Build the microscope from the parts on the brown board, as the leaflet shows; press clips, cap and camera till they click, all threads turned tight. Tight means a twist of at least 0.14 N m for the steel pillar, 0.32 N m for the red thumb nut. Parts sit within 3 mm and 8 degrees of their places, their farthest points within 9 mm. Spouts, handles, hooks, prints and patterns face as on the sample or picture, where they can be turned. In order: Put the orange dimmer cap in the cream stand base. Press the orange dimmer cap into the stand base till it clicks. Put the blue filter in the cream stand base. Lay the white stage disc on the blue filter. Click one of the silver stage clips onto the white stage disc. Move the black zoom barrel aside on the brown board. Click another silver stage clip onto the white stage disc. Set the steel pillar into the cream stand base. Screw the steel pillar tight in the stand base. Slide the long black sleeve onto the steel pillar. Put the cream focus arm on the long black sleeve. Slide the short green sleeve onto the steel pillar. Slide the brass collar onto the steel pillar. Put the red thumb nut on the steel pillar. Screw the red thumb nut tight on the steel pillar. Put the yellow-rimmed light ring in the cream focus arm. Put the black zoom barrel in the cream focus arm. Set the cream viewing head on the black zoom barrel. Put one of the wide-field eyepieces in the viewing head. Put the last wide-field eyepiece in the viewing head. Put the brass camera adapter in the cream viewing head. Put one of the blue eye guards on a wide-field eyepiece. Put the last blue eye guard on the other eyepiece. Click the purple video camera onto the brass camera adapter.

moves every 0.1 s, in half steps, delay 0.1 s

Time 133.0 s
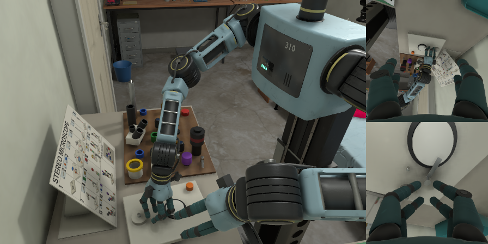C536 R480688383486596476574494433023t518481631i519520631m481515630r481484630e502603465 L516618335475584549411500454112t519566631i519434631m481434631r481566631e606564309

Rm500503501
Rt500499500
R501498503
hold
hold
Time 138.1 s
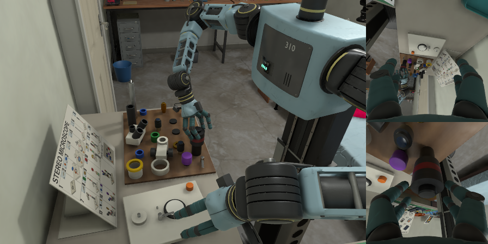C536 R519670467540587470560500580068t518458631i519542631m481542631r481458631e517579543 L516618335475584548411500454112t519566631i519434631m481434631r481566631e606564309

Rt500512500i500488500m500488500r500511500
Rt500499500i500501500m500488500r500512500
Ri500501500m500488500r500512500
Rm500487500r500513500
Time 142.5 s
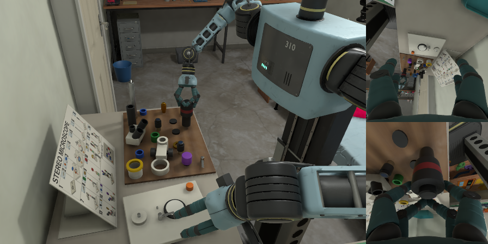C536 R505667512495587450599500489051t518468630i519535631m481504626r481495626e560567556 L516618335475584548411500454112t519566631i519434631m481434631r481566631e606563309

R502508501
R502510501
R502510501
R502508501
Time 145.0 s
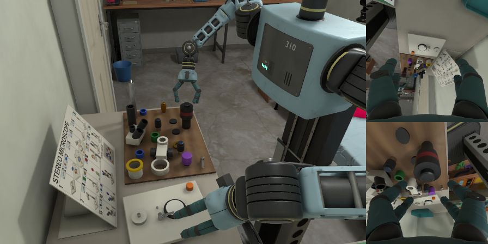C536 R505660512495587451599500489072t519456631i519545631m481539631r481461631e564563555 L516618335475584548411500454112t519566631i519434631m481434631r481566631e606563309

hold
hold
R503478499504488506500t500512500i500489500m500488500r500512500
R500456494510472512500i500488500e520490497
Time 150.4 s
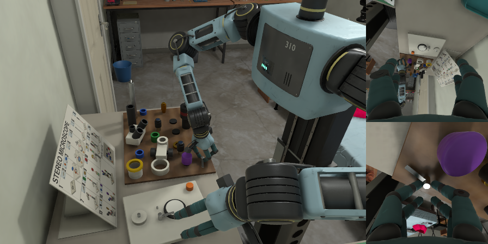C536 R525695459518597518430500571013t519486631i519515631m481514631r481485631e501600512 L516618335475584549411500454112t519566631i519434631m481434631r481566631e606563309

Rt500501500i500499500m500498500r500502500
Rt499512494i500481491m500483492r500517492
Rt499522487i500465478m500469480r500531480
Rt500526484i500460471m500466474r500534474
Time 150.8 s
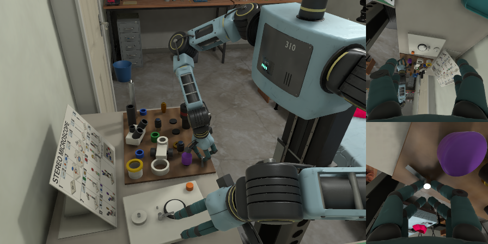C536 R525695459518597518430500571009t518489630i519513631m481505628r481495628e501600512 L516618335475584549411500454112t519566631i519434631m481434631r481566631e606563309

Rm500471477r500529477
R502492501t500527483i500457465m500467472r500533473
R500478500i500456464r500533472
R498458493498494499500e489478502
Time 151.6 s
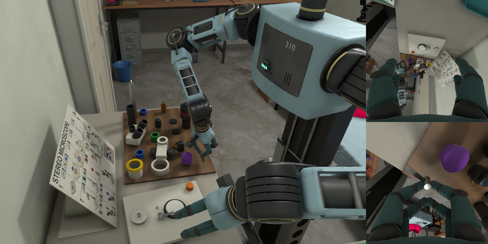C536 R523682453514597517418502558007t518489629i519513631m481505627r481495627e497594510 L516618335475584548411500454112t519566631i519434631m481434631r481566631e606563309

R474464388490422503500
R469482382490420503500
R464494380492418504500
R453500386494418504500
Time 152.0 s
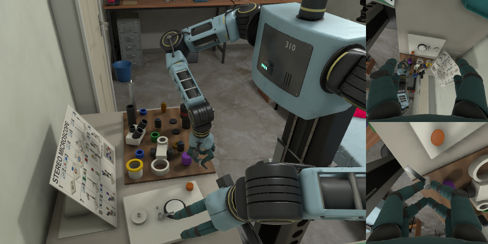C536 R517678434505598517401502515007t518489629i519513631m481505627r481495627e493594491 L516618335475584548411500454112t519566631i519434631m481434631r481566631e606563309

R441502390496418505500
R426502400498418506500
R415502408498418506500
R403502421500418506500
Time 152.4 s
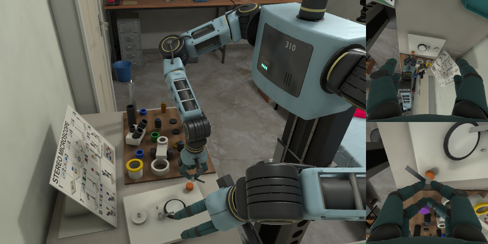C536 R506678416495599516405500467007t518489629i519513631m481505627r481495627e494592475 L516618335475584548411500454112t519566631i519434631m481434631r481566631e606563309

R395502431502418507500i499456463m500467471
R391506438505420508500
R391512444507420509500
R404520454508428507500
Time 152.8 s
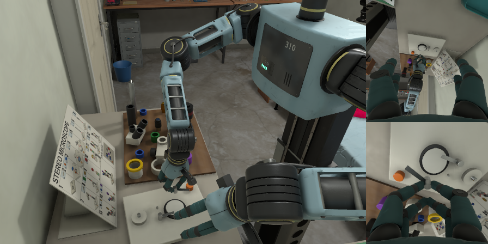C536 R488680404484598514431500428007t518489629i519513631m481505627r481495627e496590464 L516618335475584548411500454112t519566631i519434631m481434631r481566631e606563309

R423528465506442507500
R448532479504460506500
R467532490
R484526498
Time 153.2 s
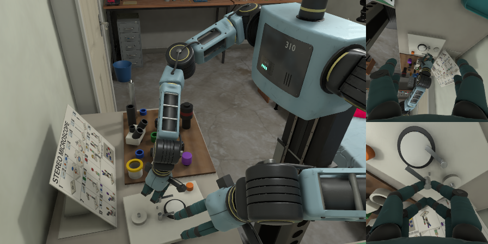C536 R477684398478597513453501412007t518489629i519513631m481504627r481495627e500593457 L516618335475584548411500454112t519566631i519434631m481434631r481566631e606563309

R493516502499498502500
Ri499456463
Ri499456463
Ri499456463
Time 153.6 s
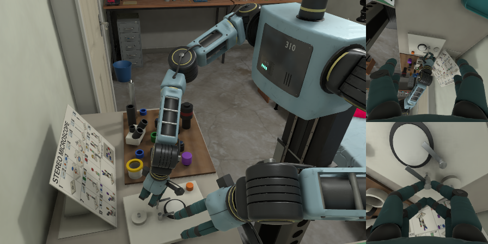C536 R476687398477597512454501411007t518489629i519513631m481504627r481495627e502594456 L516618335475584549411500454112t519566631i519434631m481434631r481566631e606563309

Ri499456463
Ri499456463
Rt501527484i499456462
Ri499456462
Ri499456462
Ri498456463
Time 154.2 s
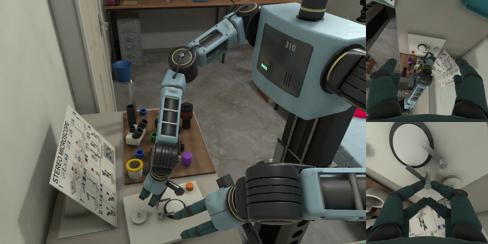C536 R476687398477597512454501411007t519489629i519513631m481504627r481495627e501594456 L516618335475584549411500454112t519566631i519434631m481434631r481566631e606563309

R502504505497498503500i498456462
R502508505494496504500i499456462
R504512506492496505500i499456462
R505512504492496505500i499456462
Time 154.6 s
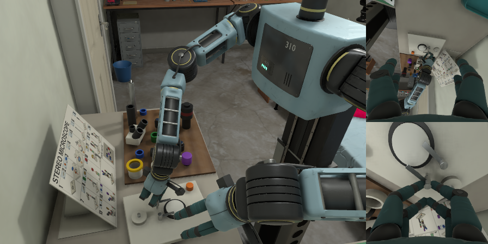C536 R476688398475596510455497411007t519489629i519513631m481504627r481495627e501594457 L516618335475584549411500454112t519566631i519434631m481434631r481566631e606563309

R503512503i499456462
R503512503i499456462
R501512503i499456462
R501512503i499456462
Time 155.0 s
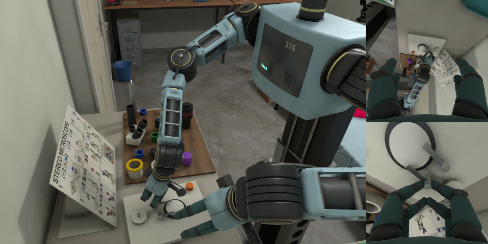C536 R477690398474596507456495410007t519489629i519513631m481504627r481495627e501595458 L516618335475584549411500454112t519566631i519434631m481434631r481566631e606563309

R501512503t499526484i499456462
R501512503i499456462
R503512503i499456462
R503512503i499456462
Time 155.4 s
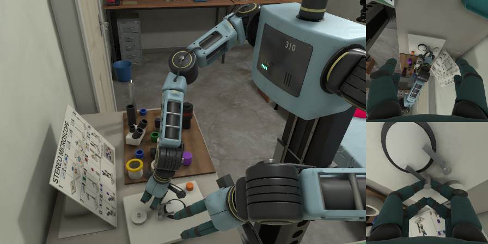C536 R476692398474596507456495410007t518489630i519512630m481504627r481495627e502597457 L516618335475584549411500454112t519566631i519434631m481434631r481566631e606563309

R503514503i499457462
R500514504t501527484i499457463
R501500503i499457463
Ri499457463
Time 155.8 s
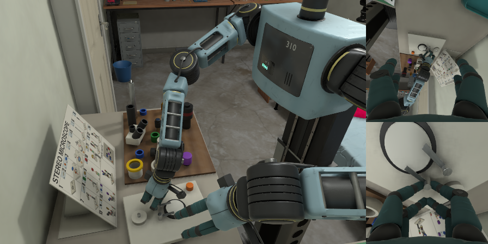C536 R476692398474596507456494410007t519489629i519512630m481504627r481495627e502597457 L516618335475584548411500454112t519566631i519434631m481434631r481566631e606563309

Rt500528482i500458466
hold
R503500503
hold
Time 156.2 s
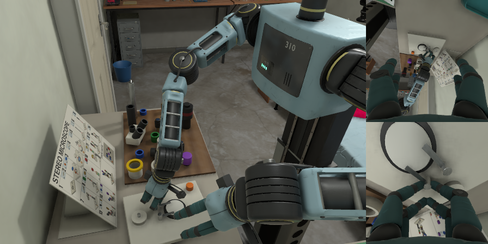C536 R476692398474596507456495410007t519489629i519512630m481504627r481495627e502597457 L516618335475584549411500454112t519566631i519434631m481434631r481566631e606563309

Rt500522487i500465476m500473480r500527480
R503498503t500508497i500487495m500490495r500510495
R503496503t500499500i500501500m500501500r500499500
Rt500497500i500503500m500503500r500497500
R501494503t500496500i500504500m500504500r500496500
R501482503
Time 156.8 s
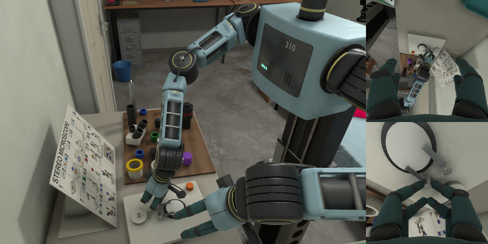C536 R476692398474596507456495410013t519486630i519516631m481507628r481492628e502596457 L516618335475584549411500454112t519566631i519434631m481434631r481566631e606563309

R501470503
R501464503t500498501m500506502r500494502
R500466504t500498501i500501500m500508502r500492502
R501478503t500497501i500501500m500508502r500492502
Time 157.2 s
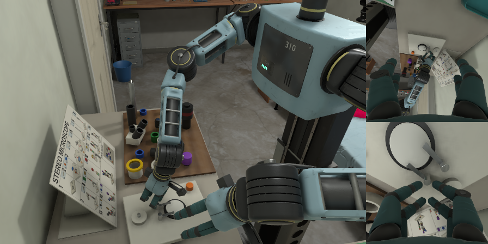C536 R476688398474596507456495410018t519483630i519518631m481512629r481488629e500593459 L516618335475584549411500454112t519566631i519434631m481434631r481566631e606563309

R501488503i500501500m500506502r500494502
Ri500501500
hold
hold
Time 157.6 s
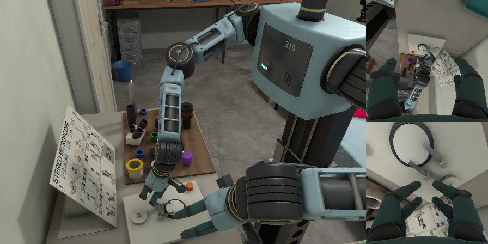C536 R477686398474596507456495410022t519481631i519519631m481519631r481481631e499592459 L516618335475584549411500454112t519566631i519434631m481434631r481566631e606563309

R497490525498508499500t500493500i500507500m500507500r500493500
R491480548496516499500
R483466581490532498500m500506500r500494500
R476458604486546497500
R474454621484556496500
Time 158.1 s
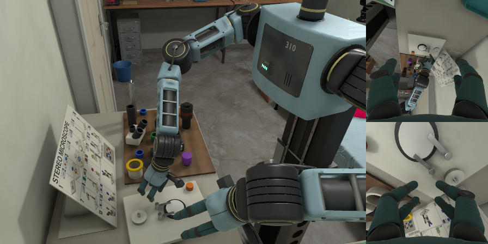C536 R475682406475597507446492416035t519475631i519525631m481525631r481475631e493588471 L516618335475584549411500454112t519566631i519434631m481434631r481566631e606563309

R472452626484560496500
R471452628486560497500
R473452629487560495500
R473452631487560495500
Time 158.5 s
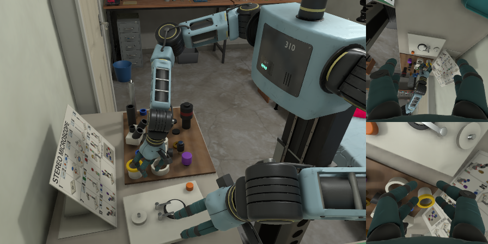C536 R470674427479598505422486440036t519474631i519526631m481525631r481474631e490582493 L516618335475584549411500454112t519566631i519434631m481434631r481566631e606563309

R471452630487562495500
R471452630489562496500
R471452630489562496500
R473454629489562494500
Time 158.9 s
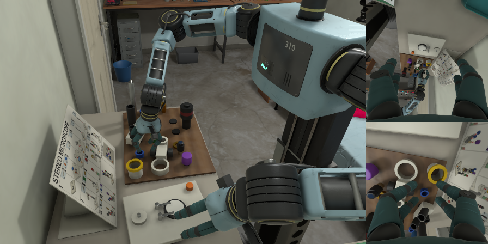C536 R465666448483598504405485472036t519474631i519526631m481525631r481474631e494577514 L516618335475584549411500454112t519566631i519434631m481434631r481566631e606563309

R473454629491560495500
R474454627491560495500
R472452626491560495500
R472452626491562495500
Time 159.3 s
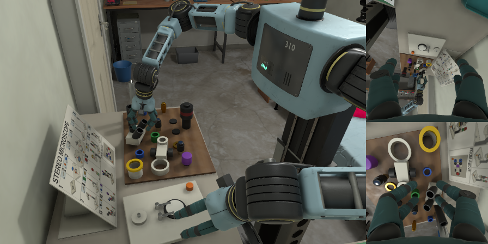C536 R460658470487599503401487508036t519474631i519526631m481525631r481474631e504573531 L516618335475584549411500454112t519566631i519434631m481434631r481566631e606563309

R472452626493562495500
R474454627494562493500
R474454627496560494500
R472454626496560494500
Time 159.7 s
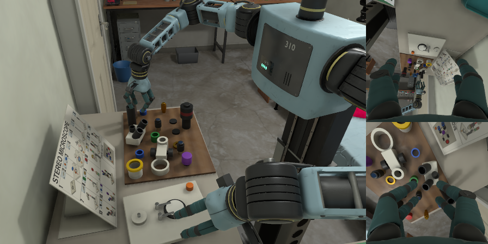C536 R455650491492600502410492543036t519474631i519526631m481525631r481474631e514571541 L516618335475584549411500454112t519566631i519434631m481434631r481566631e606563309

R472454626496560494500
R472456626496562494500
R472458626496560494500
R474466622498558495500
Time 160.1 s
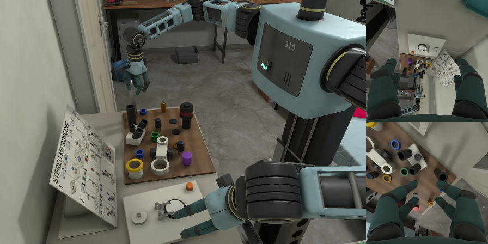C536 R450643512496600501430497572036t519474631i519526631m481525631r481474631e520570545 L516618335475584548411500454112t519566631i519434631m481434631r481566631e606563309

R477474613498554493500
R482486594500542496500
R487498570501530496500
R491510546503518499500
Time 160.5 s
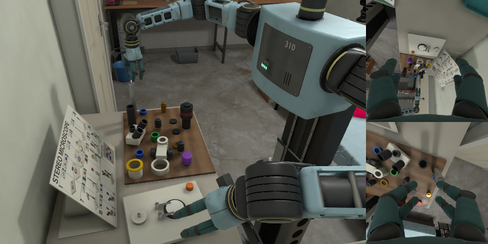C536 R446639531500600499454501589036t519474631i519526631m481525631r481474631e520570545 L516618335475584548411500454112t519566631i519434631m481434631r481566631e606563309

R497516526
R500514513
hold
hold
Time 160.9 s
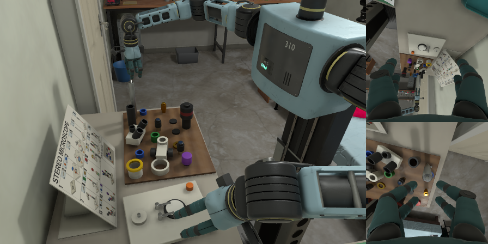C536 R445641535500600500460500592036t519474631i519526631m481525631r481474631e520570545 L516618335475584548411500454112t519566631i519434631m481434631r481566631e606563309

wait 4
R503498499
R503498497
hold
hold
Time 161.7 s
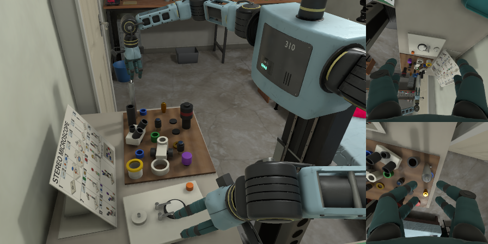C536 R445642535500600500460500591036t519474631i519526631m481525631r481474631e520570545 L516618335475584548411500454112t519566631i519434631m481434631r481566631e606563309

hold
R502516501
R502536501
R503552499498500499500
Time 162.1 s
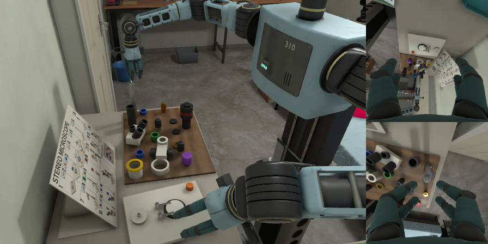C536 R445644535500600500460500591036t519474631i519526631m481525631r481474631e519571545 L516618335475584548411500454112t519566631i519434631m481434631r481566631e606563309

R503556499e480504490
R503548499
R502536501
R504520501
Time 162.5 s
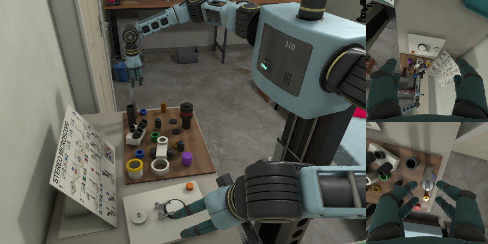C536 R445653535501600499460501592036t519474631i519526631m481525631r481474631e517571543 L515618335475584548411500454112t519566631i519434631m481434631r481566631e606563309

R504510500
hold
hold
hold
Rt500505500i500494500m500494500r500506500
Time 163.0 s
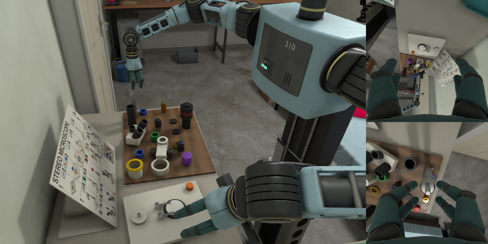C536 R445654535500600500460501591036t519474631i519526631m481525631r481474631e517572543 L516618335475584548411500454112t519566631i519434631m481434631r481566631e606563309

R502500501t500511500i500488500m500488500r500512500
Rt500511500i500488500m500488500r500512500
Rt500511500i500494500m500489500r500511500
Rt500510496i500482492m500485493r500515493
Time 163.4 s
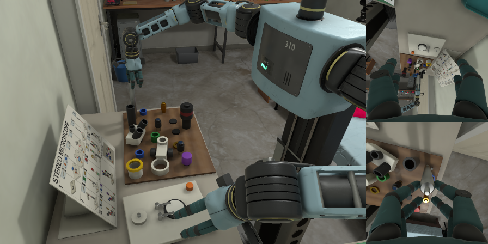C536 R445654535500600499460501591022t519482632i519520632m481514631r481486631e517572543 L516618335475584548411500454112t519566631i519434631m481434631r481566631e606563309

Rt500521488i500464478m500471481r500529481
Rt500529481i500453464m500464469r500536469
Ri500455467m500470475r500530475
Rt500532482i500454466m500468474r500532475
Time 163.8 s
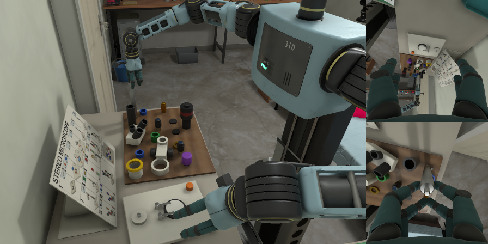C536 R445655535501600500460501591019t519483630i519518631m481505626r481495626e516572543 L515618335475584548411500454112t519566631i519434631m481434631r481566631e606563309

Rr500531475
hold
hold
R503484499
R503466499
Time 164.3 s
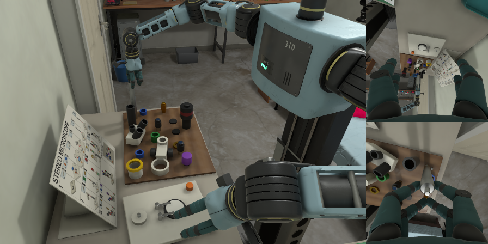C536 R445654535501600500460501591019t519483630i519518631m481505626r481495626e517572543 L516618335475584548411500454112t519566631i519434631m481434631r481566631e606563309

R503436499499496502500
R503408499500490500500
R503378499500482500500
R503364497500476500500
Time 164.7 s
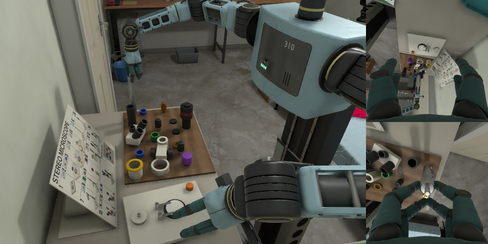C536 R445641535500600500455501589019t519483630i519518631m481505626r481495626e520570545 L515618335475584548411500454112t519566631i519434631m481434631r481566631e606563309

R505358487500472500500
R506364472500470500500
R511396436500470500500
R516436401500470500500
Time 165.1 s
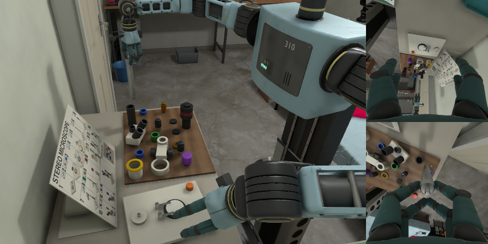C536 R446620531500600500441500581019t519483630i519518631m481505626r481495626e521567546 L516618335475584548411500454112t519566631i519434631m481434631r481566631e606563309

R520474373500470500500
R522498361500470500500
R523512357500468500500e467494475
R523518359498468499500e459490468
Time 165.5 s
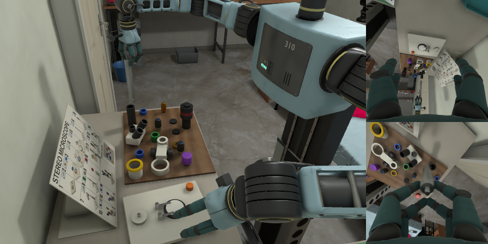C536 R448618509500600501428499569019t519483630i519518631m481505626r481495626e517567543 L515618335475584548411500454112t519566631i519434631m481434631r481566631e606563309

R525518360498470499500e454490464
R523516359498470499500e448490455
R525516358498470499500
R523518357497470501500
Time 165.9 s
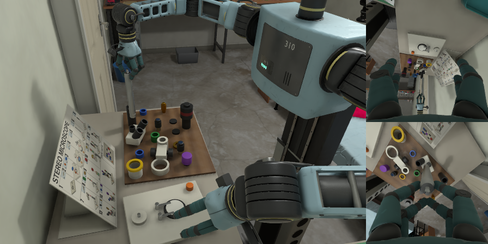C536 R452621486500600501417500555019t519483630i519518631m481505626r481495626e509565537 L516618335475584548411500454112t519566631i519434631m481434631r481566631e606563309

R523518359497470501500
R523518359497470501500
R523516359498468499500e443494417
R525516360498468499500
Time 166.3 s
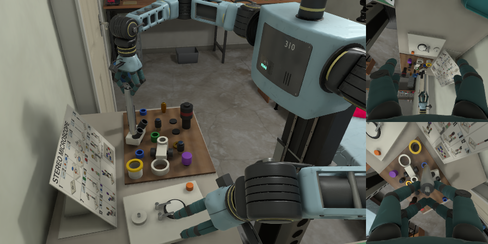C536 R455625462500600501408500540019t519483630i519518631m481505626r481495626e499565525 L516618335475584548411500454112t519566631i519434631m481434631r481566631e606563309

R523516359497470501500
R523516359497470501500
R523518359497470501500
R523518359497470501500
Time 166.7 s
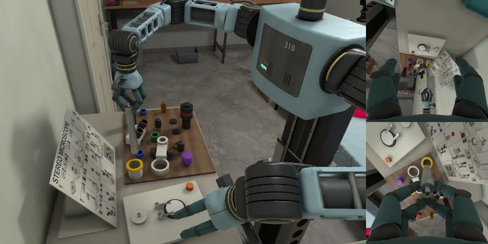C536 R458628439500600501403500523019t519483630i519518631m481505626r481495626e491565507 L516618335475584548411500454112t519566631i519434631m481434631r481566631e606564309

R524518362497470501500i500453465
R522516361497468501500
R524516362497468501500
R522516361497470501500
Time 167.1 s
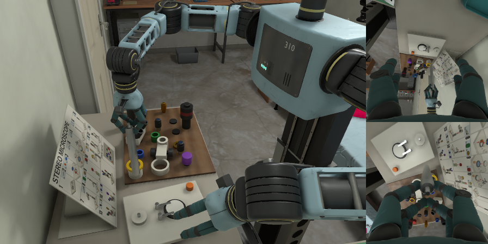C536 R462631415500600501400500505019t519483630i519518631m481505626r481495626e488567487 L516618335475584548411500454112t519566631i519434631m481434631r481566631e606564309

R521522369497472501500
R520528384497474501500
R516534412497478501500
R512538440497484501500
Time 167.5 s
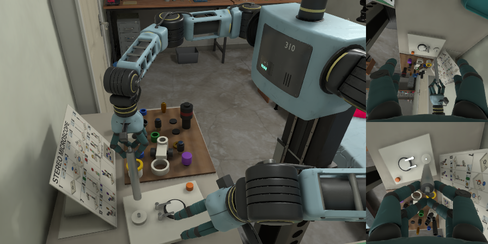C536 R465636395501600501401501489019t519483630i519518631m481505626r481495626e492571466 L516618334475584548411500454112t519566631i519434631m481434631r481566631e606564309

R507536470
R505530487497494501500
R503518497
R502508501
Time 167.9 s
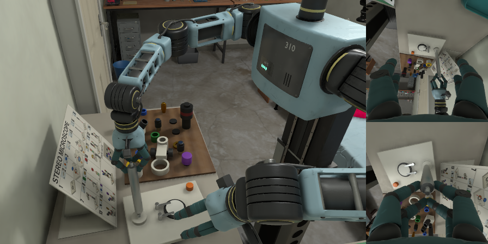C536 R465642390500600501401500485019t519483630i519518631m481505626r481495626e494574461 L516618335475584548411500454112t519566631i519434631m481434631r481566631e606564309

hold
hold
hold
hold
